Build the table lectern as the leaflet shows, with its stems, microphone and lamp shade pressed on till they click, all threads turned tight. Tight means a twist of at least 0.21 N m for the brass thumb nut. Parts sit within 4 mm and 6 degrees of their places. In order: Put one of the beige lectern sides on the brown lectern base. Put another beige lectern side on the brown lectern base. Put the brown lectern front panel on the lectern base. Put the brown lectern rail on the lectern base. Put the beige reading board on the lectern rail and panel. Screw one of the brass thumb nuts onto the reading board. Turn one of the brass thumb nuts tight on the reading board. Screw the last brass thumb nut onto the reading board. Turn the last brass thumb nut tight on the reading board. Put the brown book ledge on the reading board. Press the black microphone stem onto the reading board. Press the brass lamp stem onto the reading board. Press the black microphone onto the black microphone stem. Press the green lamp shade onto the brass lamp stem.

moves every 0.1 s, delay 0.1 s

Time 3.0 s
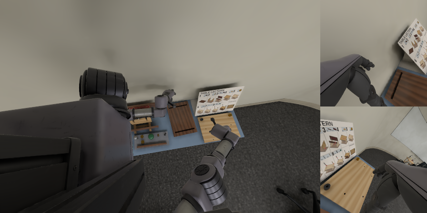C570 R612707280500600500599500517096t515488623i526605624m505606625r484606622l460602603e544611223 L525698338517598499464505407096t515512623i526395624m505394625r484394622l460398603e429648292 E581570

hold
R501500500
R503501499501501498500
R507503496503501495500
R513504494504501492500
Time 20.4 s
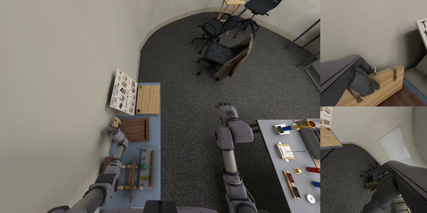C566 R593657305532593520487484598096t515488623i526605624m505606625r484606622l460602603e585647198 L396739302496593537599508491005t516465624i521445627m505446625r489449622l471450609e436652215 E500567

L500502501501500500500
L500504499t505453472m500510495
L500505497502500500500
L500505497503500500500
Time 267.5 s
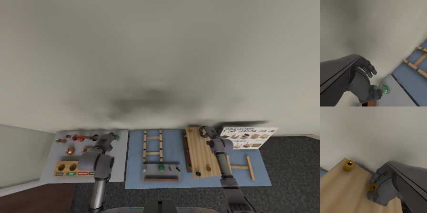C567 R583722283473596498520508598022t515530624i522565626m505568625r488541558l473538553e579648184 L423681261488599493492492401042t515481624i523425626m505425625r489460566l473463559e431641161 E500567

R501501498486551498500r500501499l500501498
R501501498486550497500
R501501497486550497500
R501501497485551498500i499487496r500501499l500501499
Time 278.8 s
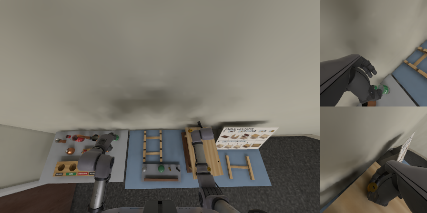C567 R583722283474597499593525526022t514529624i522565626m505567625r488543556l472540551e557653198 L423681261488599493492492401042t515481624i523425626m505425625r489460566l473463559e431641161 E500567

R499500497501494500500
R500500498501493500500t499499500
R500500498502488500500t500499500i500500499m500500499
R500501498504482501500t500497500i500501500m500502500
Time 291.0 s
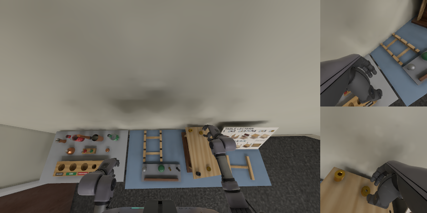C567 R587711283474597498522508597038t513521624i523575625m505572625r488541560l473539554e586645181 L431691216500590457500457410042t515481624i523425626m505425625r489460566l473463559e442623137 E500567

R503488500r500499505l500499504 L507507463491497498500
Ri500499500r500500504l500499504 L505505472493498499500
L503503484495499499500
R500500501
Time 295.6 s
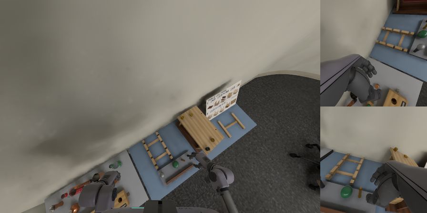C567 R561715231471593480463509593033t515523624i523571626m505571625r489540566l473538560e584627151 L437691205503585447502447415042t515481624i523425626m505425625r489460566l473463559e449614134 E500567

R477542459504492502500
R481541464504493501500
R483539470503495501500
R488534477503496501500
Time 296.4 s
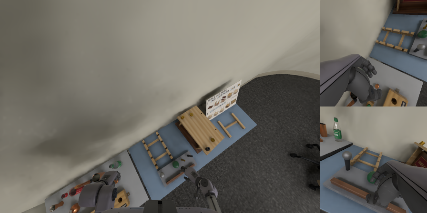C567 R548742209470594483451500587034t515523624i523572626m505571625r489540566l473538560e570631151 L437691205503585447502447415042t515481624i523425626m505425625r489460566l473463559e449614134 E500567

hold
R500500500
hold
R499506500
R498516499
R497522499
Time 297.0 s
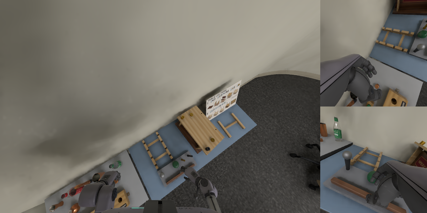C567 R548744209470594483451500587034t515523624i523572626m505571625r489540566l473538560e570633153 L437691205503585447502447415042t515481624i523425626m505425625r489460566l473463559e449614134 E500567

R497523498
R497520498
R497516499
R498513500
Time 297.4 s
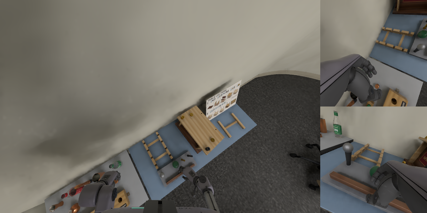C567 R547753208470594483451500587034t515523624i523572626m505571625r489540566l473538560e569638160 L437691205503585447502447415042t515481624i523425626m505425625r489460566l473463559e449614134 E500567

R499510499500499500500
R500506500
hold
R500501500
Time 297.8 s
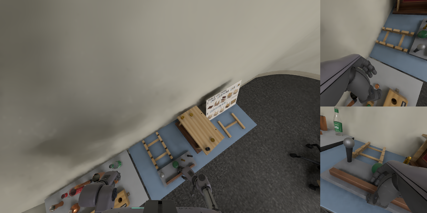C567 R546757208470594483450500587034t515523624i523572626m505571625r489540566l473538560e569639162 L437691205503585447502447415042t515481624i523425626m505425625r489460566l473463559e449614134 E500567

hold
R500500500
Rt500504500i500496500m500497500
Rt500505500i499494500m500495500
Ri499494500m500495500
Rt500504500i499494500m500495500
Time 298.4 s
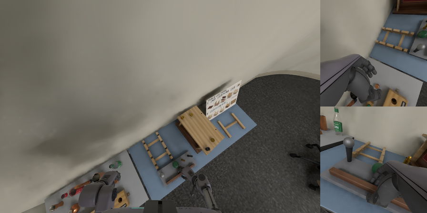C567 R546757208470594483450500587028t515526624i522568626m505569625r489540566l473538560e569639163 L437691205503585447502447415042t515481624i523425626m505425625r489460566l473463559e449614134 E500567

Rt500504500i499494500m500495500
Rt500504500i499494500m500495500
Rt500504500i499493500m500495500
Rt500504500i499493499m500495500
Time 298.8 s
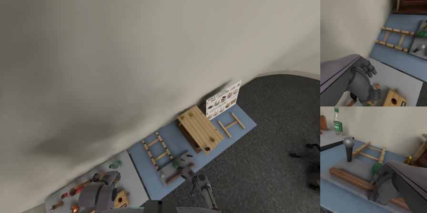C567 R546757208470594483450500587016t515531624i522561626m505562625r489540566l473538560e569639163 L437691205503585447502447415042t515481624i523425626m505425625r489460566l473463559e449614134 E500567

Rt500499500i500498499m500495500
Rm500497500
Rt501510497i499493498m500497498r500500499l500500499
Rt502520494i499489497m500494496r500500497l500500497
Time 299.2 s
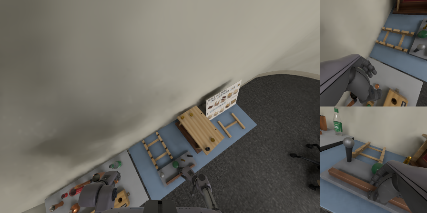C567 R546757208470594483450500587014t515529625i521559625m505558626r489540566l473538560e569639162 L437691205503585447502447415042t515481624i523425626m505425625r489460566l473463559e449614134 E500567

Rt503526491i499486496m500491495
Ri499486495m500490495r500500497
R500498500t503523491r500500497l500500498
R500493500l500500498
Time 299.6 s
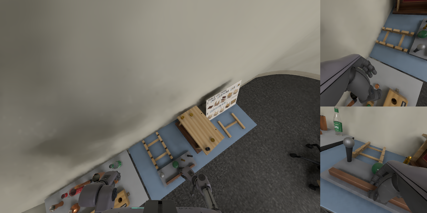C567 R546757208470594483450500587011t515533624i521558626m505558625r489540563l473538557e569639162 L437691205503585447502447415042t515481624i523425626m505425625r489460566l473463559e449614134 E500567

R500488499r500500497l500500498
R500485499t503522492i499485494r500500497l500500498
R500483500
R500482500r500501497l500501498
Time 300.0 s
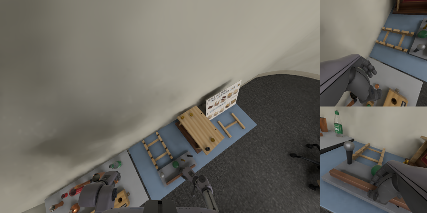C567 R546753208471594483450500587011t515533624i521558626m505559625r489540560l473538554e569637158 L437691205504585447502447415042t515481624i523425626m505425625r489460566l473463559e449614134 E500567

R500486500
R500493500
Rr500501499l500501498
hold
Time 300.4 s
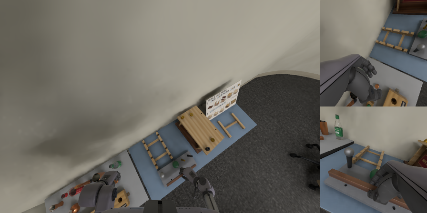C567 R546747208470594483450500587011t515533624i521558626m505558625r488542556l473539552e569634154 L437691205503585447502447415042t515481624i523425626m505425625r489460566l473463559e449614134 E500567

hold
hold
R502487505500504500500
R504472511499507500500
R507461516498510500500
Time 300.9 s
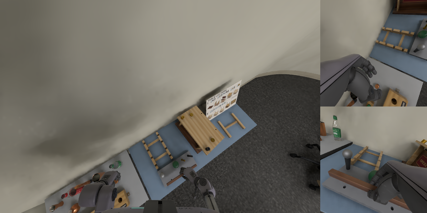C567 R547743209470594484453500588011t515533624i521558626m505558625r488542556l472539551e569633153 L437691205504585447502447415042t515481624i523425626m505425625r489460566l473463559e449614134 E500567

R509455523498514499500
R513452529497517499500
R516452533497518500500
R519454538497519500500
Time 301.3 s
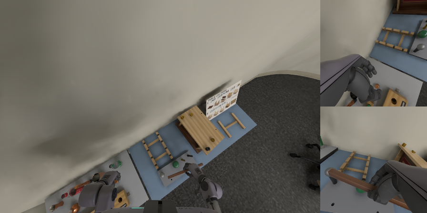C567 R551724220468594486473505596011t515533624i521558626m505558625r488542556l472539551e568625144 L437691205504585447502447415042t515481624i523425626m505425625r489460566l473463559e449614134 E500567

R521458539497519500500
R524461543496521500500
R527466545496521500500
R529472549496522500500
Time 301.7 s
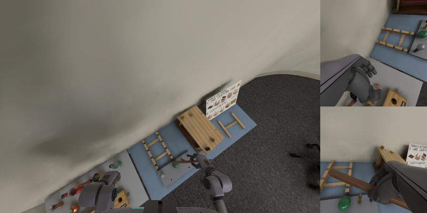C567 R561706237464593491501510600011t515533624i521558626m505558625r488542556l472539551e572624143 L437691205504585447502447415042t515481624i523425626m505425625r489460566l473463559e449614134 E500567

R532479551497522501500
R534485553497522501500
R536491554497521501500
R537498555497521501500
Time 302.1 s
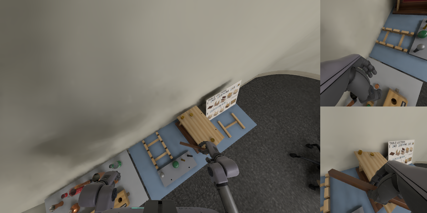C567 R576697262461592499535516592011t515533624i521558626m505558625r488542556l472539551e586633159 L437691205504585447502447415042t515481624i523425626m505425625r489460566l473463559e449614134 E500567

R537503553497520501500
R538508552497519502500
R539512553497518502500
R539516552497518502500
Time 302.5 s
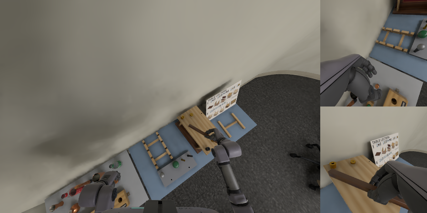C567 R592700284459591507558521579011t515533624i521558626m505558625r488542556l472539551e593640180 L437691205504585447502447415042t515481624i523425626m505425625r489460566l473463559e449614134 E500567

R537519551498517501500
R536523548498516501500
R536526547498516502500
R531528542499513502500
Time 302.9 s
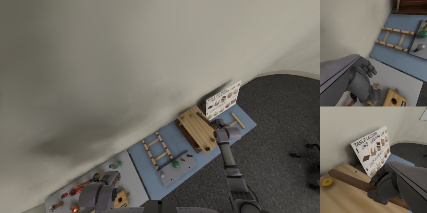C567 R608709306458590514575525562011t515533624i521558626m505558625r488542556l472539551e592645204 L437691205503585447502447415042t515481624i523425626m505425625r489460566l473463559e449614134 E500567

R524529533499510501500
R513527518499506500500
R503521506
R498516499
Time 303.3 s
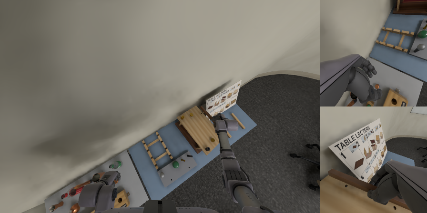C567 R614719315459589517580527554011t515533624i521558626m505558625r488542556l472539551e588645219 L437691205503585447502447415042t515481624i523425626m505425625r489460566l473463559e449614134 E500567

R497510498500501500500
R498505499
hold
hold
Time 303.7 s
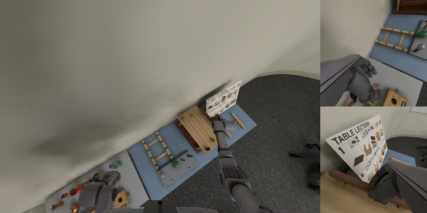C567 R614722314459589517580527554011t515533624i521558626m505558625r488542556l472539551e587645220 L437691205503585447502447415042t515481624i523425626m505425625r489460566l473463559e449614134 E500567

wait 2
R500501500500500499500
R499503500
R498505499500500499500
R499505499
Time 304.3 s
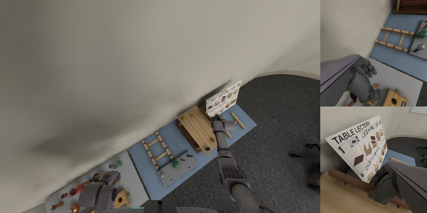C567 R613722314459590517580526554011t515533624i521558626m505558625r488542556l472539551e586645220 L437691205503585447502447415042t515481624i523425626m505425625r489460566l473463559e449614134 E500567

R499505499
R499505499
R499504499
hold
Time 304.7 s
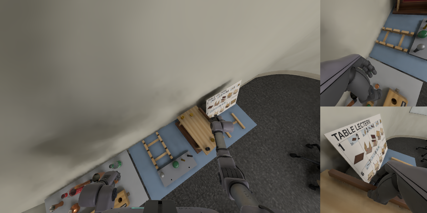C567 R613725314460590517580525554011t515533624i521558626m505558625r488542556l472539551e585646220 L437691205503585447502447415042t515481624i523425626m505425625r489460566l473463559e449614134 E500567

hold
hold
R500502500
R499504500
R499505500
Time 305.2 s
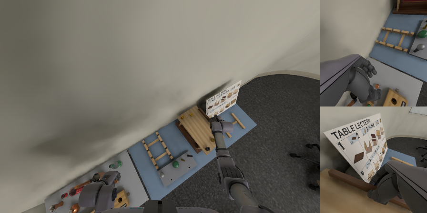C567 R613725314460590517580526554011t515533624i521558626m505558625r488542556l472539551e585646221 L437691205503585447502447415042t515481624i523425626m505425625r489460566l473463559e449614134 E500567

R499504499
hold
hold
R500500499500500500500t502517494i499489496m500493497r500501500l500501500
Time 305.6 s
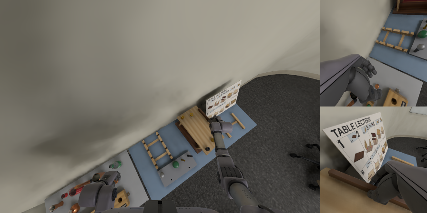C567 R613727314460590517580525554011t515533624i521558626m505558625r488542556l472539551e585646221 L437691205503585447502447415042t515481624i523425626m505425625r489460566l473463559e449614134 E500567

R500499500t501506499i500496499m500498499
Rt500499500i500501500m500501500r500499500l500499500
Rr500499500l500499500
Ri500501500m500501500
R501499500t500500499i500501500m500501500
R502497500t500498500i500503500m500503500
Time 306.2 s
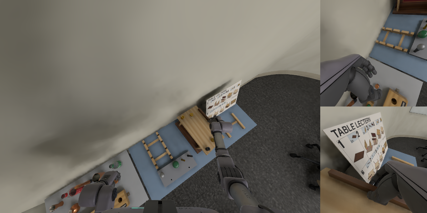C567 R613726314460590517580525554015t514530624i522560626m505560625r488542556l472539551e585646221 L437691205503585447502447415042t515481624i523425626m505425625r489460566l473463559e449614134 E500567

R503494499t500493500i501508499m500506500r500499503l500499502
R504489499t501491500i501511499m500509500r500499505l500499504
R505483499m500508500r500500507l500499506
R508472498500499499500t501497500r500499506l500500506
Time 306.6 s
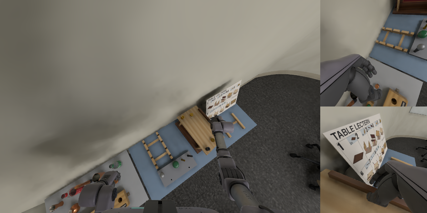C567 R614723313460590517580525554030t515523624i522568625m505567625r489541560l473538554e587645218 L437691205504585447502447415042t515481624i523425626m505425625r489460566l473463559e449614134 E500567

R508463492498496496500r500499505l500500504
R501462476495490490500m500501500l500500503
R492465461492484483500
R490473453489480479500
